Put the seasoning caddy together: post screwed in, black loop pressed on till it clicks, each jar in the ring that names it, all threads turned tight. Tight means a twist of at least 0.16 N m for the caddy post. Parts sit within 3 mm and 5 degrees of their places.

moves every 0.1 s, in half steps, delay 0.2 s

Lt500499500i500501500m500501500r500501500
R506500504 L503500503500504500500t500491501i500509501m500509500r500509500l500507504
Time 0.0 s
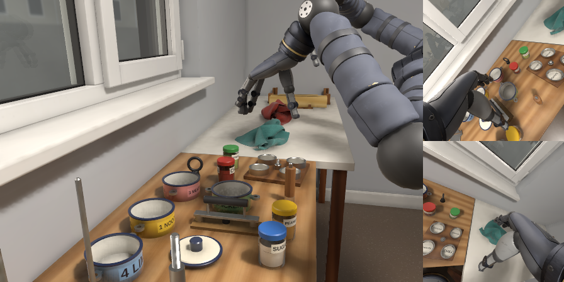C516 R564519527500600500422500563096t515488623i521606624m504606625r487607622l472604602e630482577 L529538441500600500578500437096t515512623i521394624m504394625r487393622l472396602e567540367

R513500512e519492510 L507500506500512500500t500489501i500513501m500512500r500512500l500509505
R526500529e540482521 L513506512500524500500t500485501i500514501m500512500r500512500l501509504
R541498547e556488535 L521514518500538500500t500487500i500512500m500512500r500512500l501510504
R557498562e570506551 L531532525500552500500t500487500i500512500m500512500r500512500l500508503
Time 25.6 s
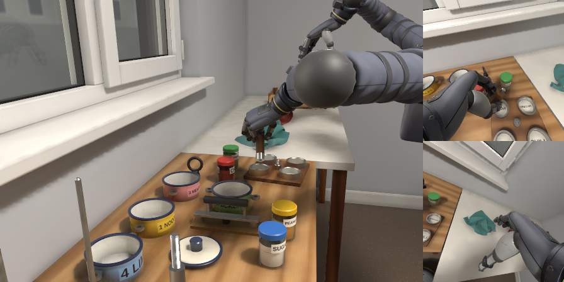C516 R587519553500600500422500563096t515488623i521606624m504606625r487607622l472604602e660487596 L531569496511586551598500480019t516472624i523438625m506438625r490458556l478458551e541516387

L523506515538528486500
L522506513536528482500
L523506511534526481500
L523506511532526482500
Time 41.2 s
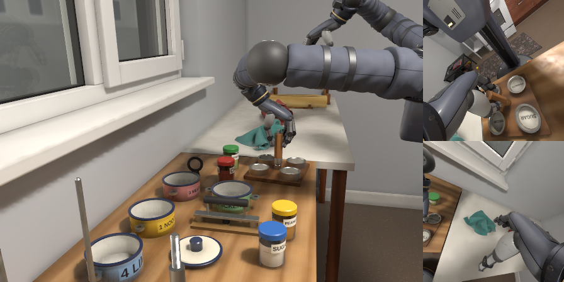C516 R587519553500600500422500563096t515488623i521606624m504606625r487607622l472604602e661487596 L546576505500600502404499527018t516471624i521438625m504439625r487444622l473442609e526512436

L503500497496556501500t500495499i500503500m500501500
L504498499t499501500i500499500m500499500r500499500l500499500
L504498499498504501500t499502500i500497500m500497500r500497500l500497500
Lt499502500i500496500m500496500r500496500l500496500
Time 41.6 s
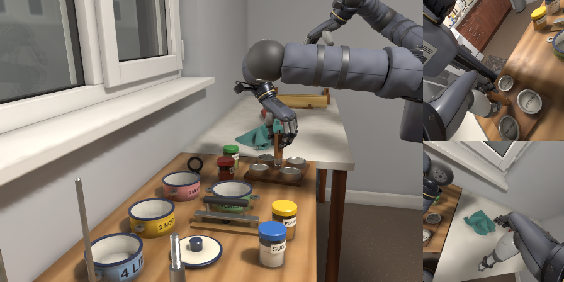C516 R587519553500600500422500563096t515488623i521606624m504606625r487607622l472604602e661487596 L546576505500600501431499572019t517473625i521438626m504439625r487444622l473442609e528512449

Lt499503499i500495500m500494500r500494500l500494500
L500500500t499506499i500492499m500491500r500485500l499486500
Lt499506499r500488500l500488500
Lt499503500r500490500l500490500
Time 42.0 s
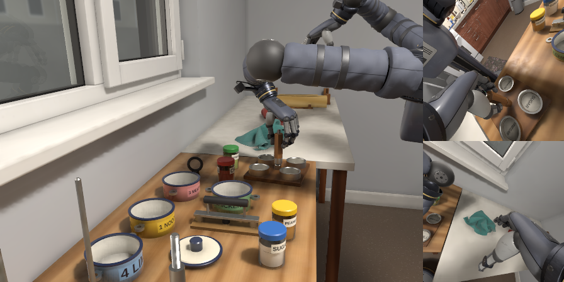C516 R587519553500600500422500563096t515488623i521606624m504606625r487607622l472604602e661487596 L547576504500600500432500573028t516477625i521433626m504434625r487439622l472437609e528512450

L499500498500496500500t499500500i500498500
L498500501500482500500t500498500
L497500503500462500500e497498480
L499500503500432500500
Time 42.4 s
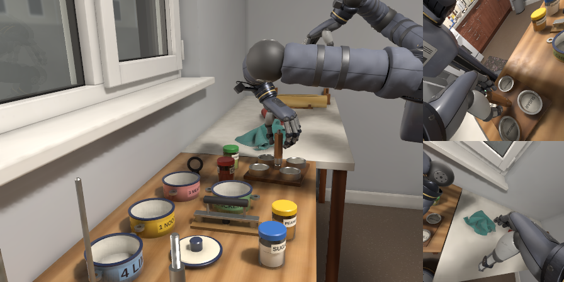C516 R587519553500600500422500563096t515488623i521606624m504606625r487607622l472604602e661487596 L547576504500600500429500571038t515481624i521427625m504428625r487427622l472425609e528512449

L500500500500404500500e493504428
L501500497500394500500
L499498498502392499500e502496401
L500498500502390499500
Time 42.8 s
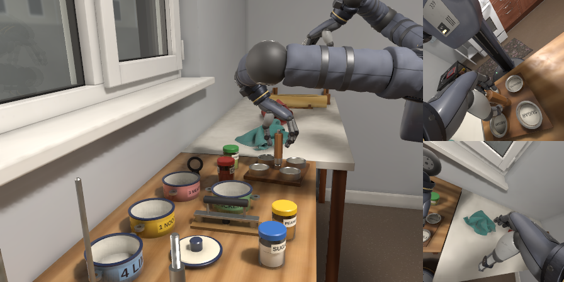C516 R587519553500600500422500563096t515488623i521606624m504606625r487607622l472604602e661487596 L546576505499600500402499521037t515479624i521427625m504428625r487426622l472425609e526512440

L501498502500392500500e514490405
L501500502500394500500
L502500499503398501500e523478423
L502498499503414501500e521468447
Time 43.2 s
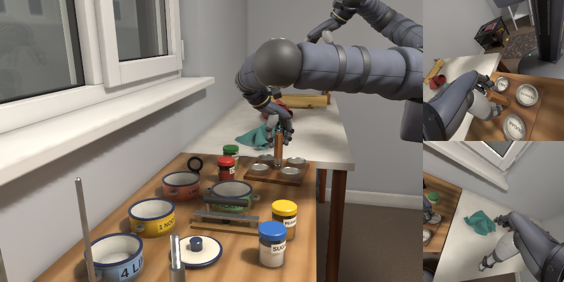C516 R587519553500600500422500563096t515488623i521606624m504606625r487607622l472604602e661487596 L546576505499600499419499442037t515479624i521427625m504428625r487426622l472425609e528511420

L502498499502428499500
L500500500500434500500
L502500499500438500500
L502500499500440500500e504500488
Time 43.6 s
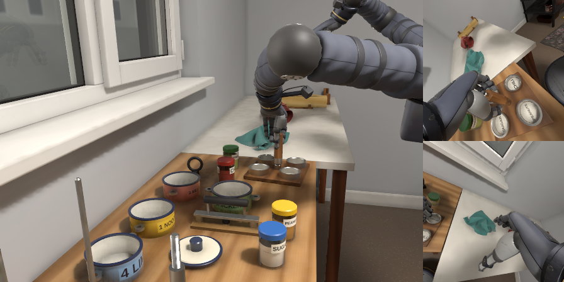C516 R587519553500600500422500563096t515488623i521606624m504606625r487607622l472604602e661487596 L546576505500600500469500405037t515479624i521427625m504428625r487426622l472425609e532506407

L500500500500440500500e498522494
L498500501500436500500
L498500501500430500500
L499498503500424500500
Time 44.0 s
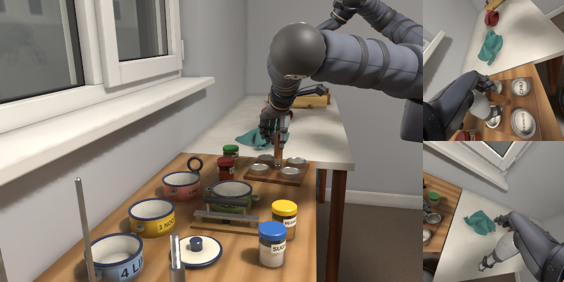C516 R587518553500600500422500563096t515488623i521606624m504606625r487607622l472604602e661487596 L546576505500600499514499401037t515479624i521427625m504428625r487426622l472425609e533505405

L499498503500414500500
L499500503500402500500e478488596
L501500502500394500500
L501500502498392501500e490486629
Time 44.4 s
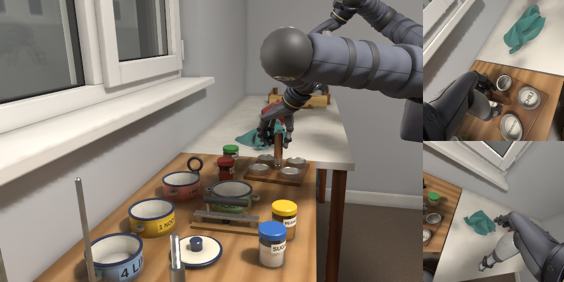C516 R587519553500600500422500563096t515488623i521606624m504606625r487607622l472604602e661486596 L546576505501600500569499428037t515479624i521427625m504428625r487426622l472425609e530507413

L500500500498390501500t500496500i500504500m500505500r500505500l500506500
L500500500498390501500e504502609
L501500497498390501500t500496500i500504500m500505500r500505500e513498598
L501500497497390499500t500497500i500504500m500505500r500505500l500505500
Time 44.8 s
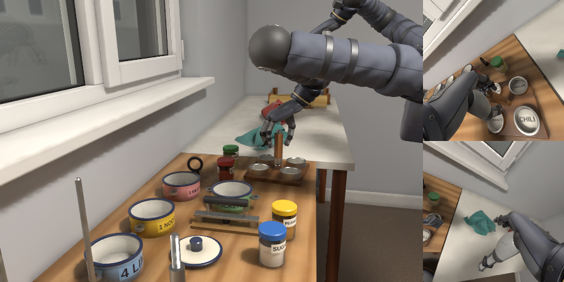C516 R587519553500600500422500563096t515488623i521606624m504606625r487607622l472604602e661487596 L546576505500600501600500502033t515477624i521429625m504430625r487429622l472427609e528505438

L502500499497408499500t500497500i500504500m500505500r500505500l500505500
L500500500497452499500t500497500i500504500m500505500r500505500l500505500
L500500500500486500500t500497500i500504500m500505500r500505500l501505500
Lt500501500i500504500m500505500r500505500l501505500
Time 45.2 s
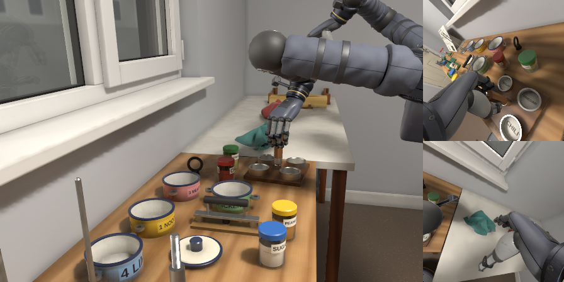C516 R587519553500600500422500563096t515488623i521606624m504606625r487607622l472604602e661487596 L546576505500600500574500567024t515474624i521434625m504436625r487435622l472434609e529507454

Li500504500m500501500r500505500l500505500
Lt500494499i500502499m500501499l500503500
L500502500500506500500t501485497i499506498m501503498
L502504499500520500500t501481495i499508497m501505498
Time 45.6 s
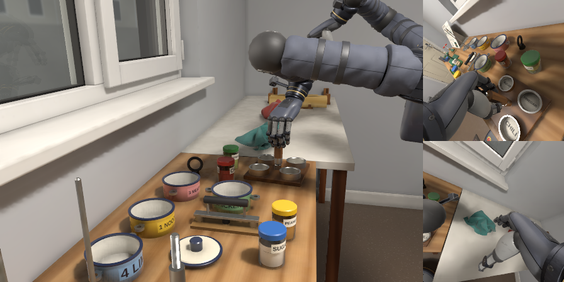C516 R587519553500600500422500563096t515488623i521606624m504606625r487607622l472604602e661487596 L546576505500600500573500569022t515475624i521437626m504439626r487441622l472440609e530507455

L500504500500544500500e498488484
L498504501499576498500t501482495i500510497m500506498
L498504501500600500500t501482494i500511496e492482439
L500504500500608500500
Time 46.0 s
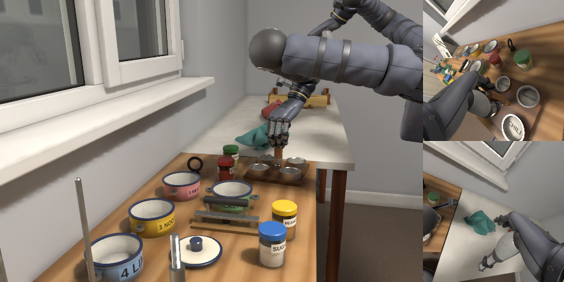C516 R587519553500600500422500563096t515488623i521606624m504606625r487607622l472604602e661487596 L546576505500600500587500549018t516471624i521436625m504439625r487442622l472441609e529506453

L500504500500610500500i499510497e495492400
L500504500500610500500
L500504500500608500500e507508376
L500504500500606500500
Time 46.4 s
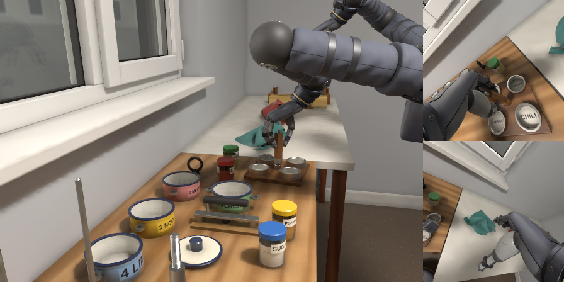C516 R587519553500600500422500563096t515488623i521606624m504606625r487607622l472604602e661487596 L546576505500600499595500470018t516471624i521436625m503439625r487442622l472441609e528503437

L500504500502600499500e521512396
L500504500501588497500
L500504500499576498500
L502504499500570500500
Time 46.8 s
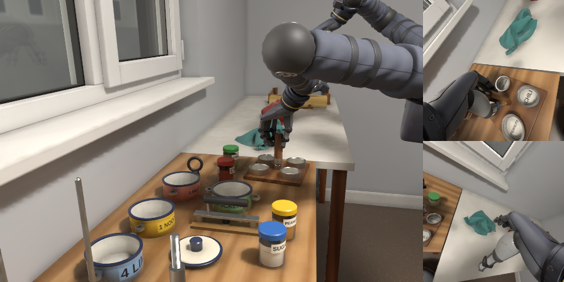C516 R587519553500600500422500563096t515488623i521606624m504606625r487607622l472604602e661487596 L546576505500600499548500412018t516470624i521436625m503439625r487442622l472441609e531505412

L502504499502566499500
L500504500501564497500
L500504500499562498500t499483494i499511496m501506497e494514502
L500504500500564500500
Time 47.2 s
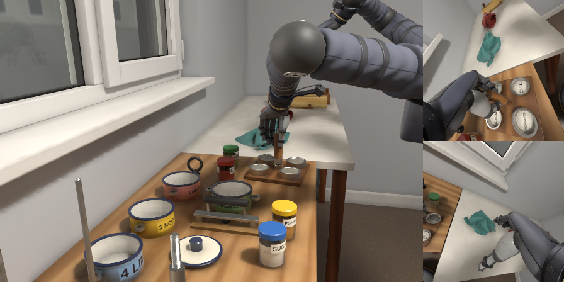C516 R587519553500600500422500563096t515488623i521606624m504606625r487607622l472604602e661487596 L546576505499600500498500400018t516470624i521436625m503439625r487442622l472441609e533504405

L500504500500570500500
L500504500499574498500
L500504500499584498500
L502504499499598498500e480516572
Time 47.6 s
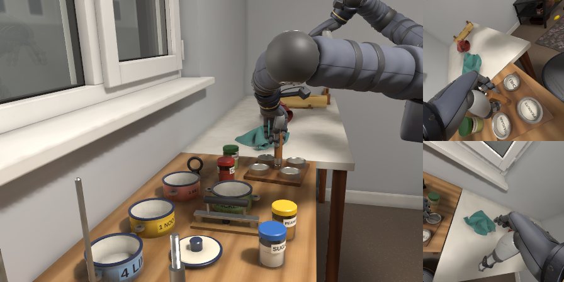C516 R587519553500600500422500563096t515488623i521606624m504606625r487607622l472604602e661487596 L546576505499600500450499413018t516470623i521436625m504439625r487442622l472441609e532508408

L502504499499606498500
L502502499499610498500e485508597
L502504499500610500500
L502504499500610500500e498502597
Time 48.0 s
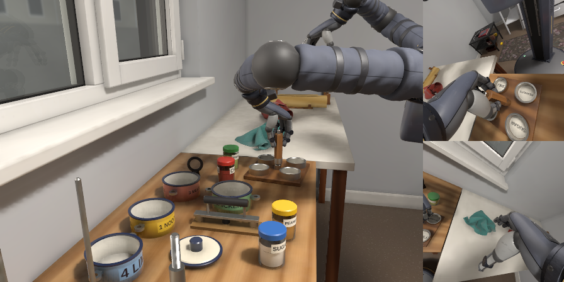C516 R587519553500600500422500563096t515488623i521606624m504606625r487607622l472604602e661487596 L546577505499600500405499470018t515470623i521436624m504439625r487442622l472441609e527512422

L502502499498610501500
L500502500498610501500e509496586
L500502500497586499500t500491498i500505499m500503499
L502498499497542499500t500501500i500501500m500501500
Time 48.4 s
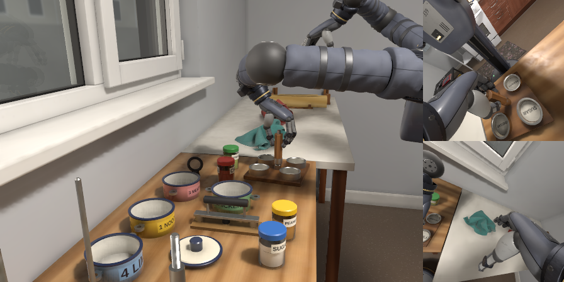C516 R587519553500600500422500563096t515488623i521606624m504606625r487607622l472604602e661487596 L546577505499600501413499550018t515471623i521437624m504439625r487442622l472441609e527513442

L501498497t500502500i500499500m500498500r500498500l500498500
Lt499502500i500497500m500497500r500497500l500497500
Lt499503500i500496500m500496500r500495500l500495500
Lt500506500i500493500m500491500r500489500l500490500
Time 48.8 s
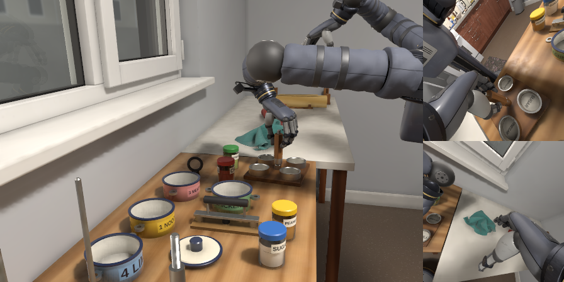C516 R587519553500600500422500563096t515488623i521606624m504606625r487607622l472604602e661487596 L546576505500600500431500573022t516474624i521436625m504438625r487441622l472440609e528512450

Lt500506500m500491500r500488500l500489500
Lt500504500r500490500l500490500
Lt500501501i500498501l500494500
L501500502500492500500
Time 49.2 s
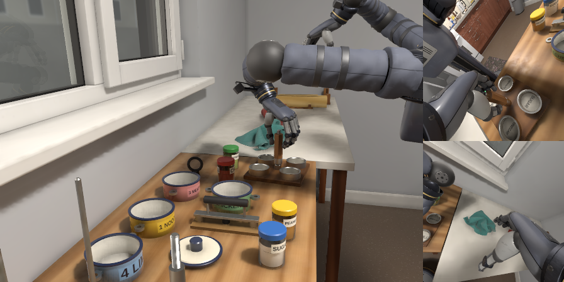C516 R587519553500600500422500563096t515488623i521606624m504606625r487607622l472604602e661487596 L546576505500600500431500573035t515479624i521429625m504429625r487430622l472429609e528512450

L501500502500478500500
L501500502500450500500e495500470
L500500500500418500500
L499500498501398502500e493502417
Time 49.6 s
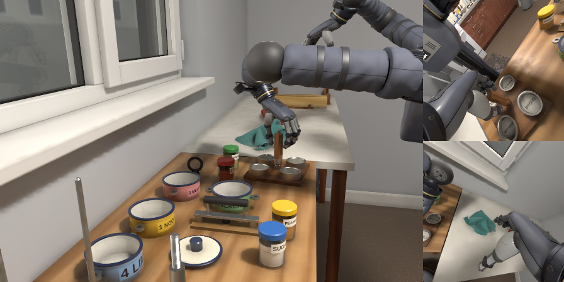C516 R587519553500600500422500563096t515488623i521606624m504606625r487607622l472604602e661487596 L547576505500600500423500563037t515479625i521427626m504427625r487426622l472425609e527513449

L499500498502392499500
L500498500502392499500e504496401
L503498501500392500500
L503498501500392500500e516486406
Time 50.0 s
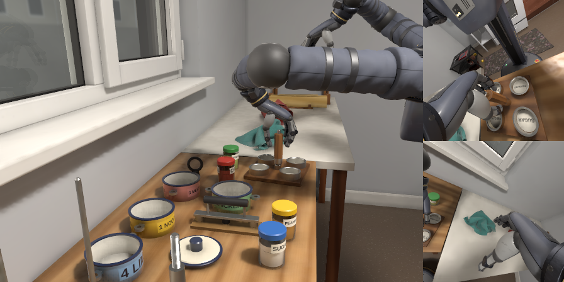C516 R587519553500600500422500563096t515488623i521606624m504606625r487607622l472604602e661486596 L546577505500600500400500492037t515479625i521427626m504427625r487426622l472425609e526513433

L500500500502394499500
L500498500503404501500e522474432
L500498500503420501500
L500500500500432500500e515466471
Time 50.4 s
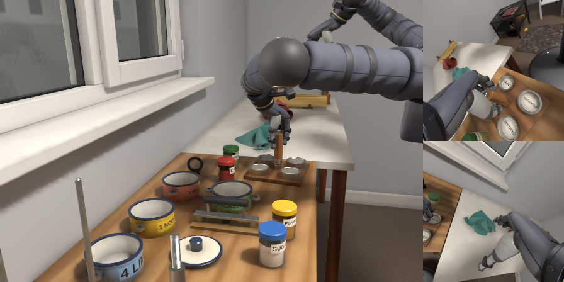C516 R587519553500600500422500563096t515488623i521606624m504606625r487607622l472604602e661487596 L546577505500600499437499422037t515479625i521427626m504427625r487426622l472425609e530511414

L502500499499436498500
L503500501500438500500e506490487
L502500499500440500500e501520491
L499500498500438500500
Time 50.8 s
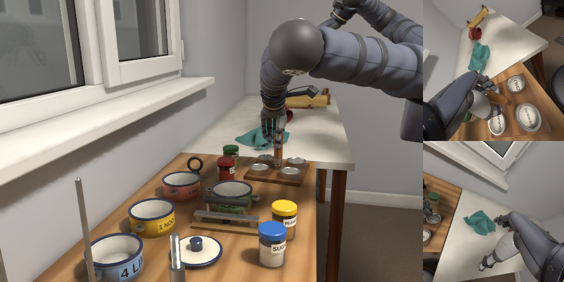C516 R587519553500600500422500563096t515488623i521606624m504606625r487607622l472604602e661487596 L546576505500600499485499401037t515479625i521427626m504427625r487426622l472425609e533504407

L498500501500434500500
L499498503500428500500
L499498503500420500500
L499500503501410502500
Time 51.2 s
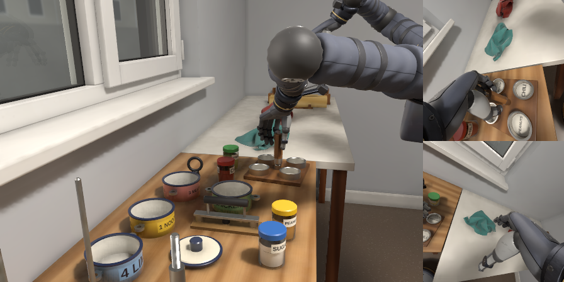C516 R587519553500600500422500563096t515488623i521606624m504606625r487607622l472604602e661487596 L546577505500600499533499405037t515479625i521427626m504427625r487426622l472425609e533507406

L500500500500398500500e479490606
L500500500500392500500
L499500503498390501500t500497500i500503500m500501501r500502500l500502500e492492629
L501502502498390501500t500493500i500506500m500504501r500505500l500505500
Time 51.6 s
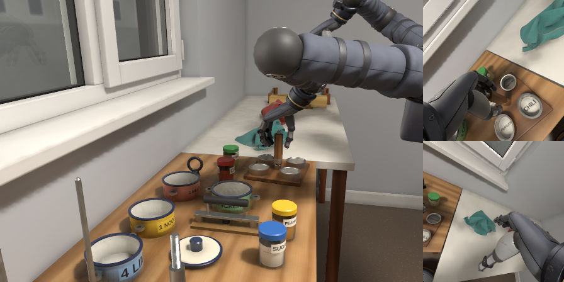C516 R587519553500600500422500563096t515488623i521606624m504606625r487607622l472604602e661487596 L546576505501600500587500450037t515479625i521427626m504427625r487426622l472425609e528506421

L502500499498392501500i500506500r500505500e509498605
L501500497497392499500t500494500i500506500m500506500r500505500l500505500e512500585
L499500498497392499500t500495500i500506500m500506500r500505500l500505500
L502500499497422499500t500500499i500506500m500506500r500505500l500505500
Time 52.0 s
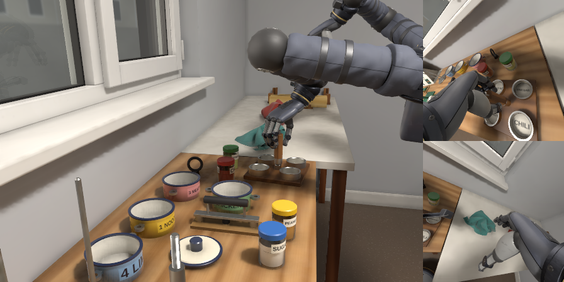C516 R587519553500600500422500563096t515488623i521606624m504606625r487607622l472604602e661487596 L546576505500600501595500530026t515473625i521433626m504431626r487431622l472429609e528506446

Li500502500m500506500r500505500l500505500
L499502498500494500500i500501499m500506499r500505500l500505500
L502500499t500498500i500505499m501501499r500508500l500507500
Lt501488498i500508498m501501499
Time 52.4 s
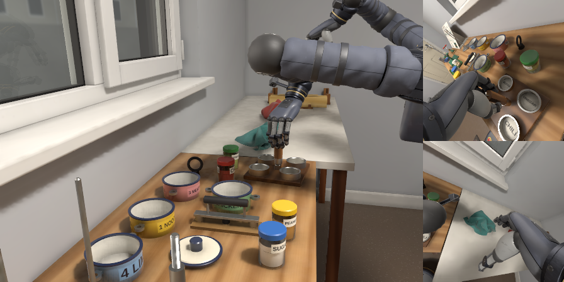C516 R587519553500600500422500563096t515488623i521606624m504606625r487607622l472604602e661487596 L546576505500600500573500568022t515473624i521436626m503437626r487437622l472435609e529509455

L501500502t501483496i500511497m501502498
L500502500500512500500m500504499
L500504500500528500500t501485495i499512496m500505498r500501500l501502500
L500504500499556498500t502484495i499513496e498482477
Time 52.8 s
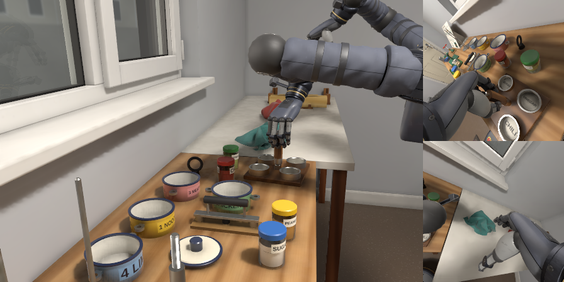C516 R587519553500600500422500563096t515488623i521606624m504606625r487607622l472604602e661487596 L546576505500600500574500568019t515471624i522437626m504438625r487444622l472441609e529509455

L498504501499586498500t502482495i499514496m500506498
L500504500500604500500t502480494i499515495
L500504500500610500500t503479493e493486411
L500504500500610500500
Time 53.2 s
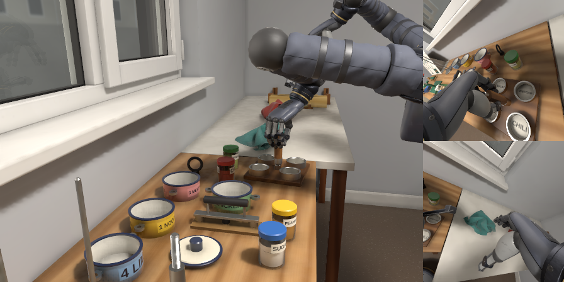C516 R587519553500600500422500563096t515488623i521606624m504606625r487607622l472604602e661487596 L546577505500600500597500524018t514471624i522437626m504438625r487445622l473443609e529506450

L500504500500610500500
L500504500499608498500e511508374
L500504500501604497500
L500504500502594499500
